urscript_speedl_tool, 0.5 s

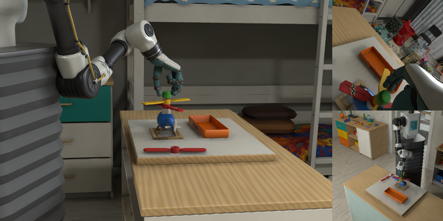R 6 244 1515, 0 100 1, 89 0 45, 37, tips 15 21 124, 23 73 126, 6 73 125, -10 40 65, -21 39 59. Base. Camera 419, 0 20 98, 100 -2 0

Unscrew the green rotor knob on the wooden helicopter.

speedl(in_tool([0.002, -0.001, -0.001, 0.00, 0.00, 1.43]), a=5)
rq_move(157)
set_thumb([0.000, 0.000, 0.000])
set_index([0.000, 0.000, 0.000])
set_middle([0.000, 0.000, 0.000])
set_ring([0.000, 0.000, 0.000])
set_little([0.000, 0.000, 0.000])
set_base([0.000, 0.000, 0.000])
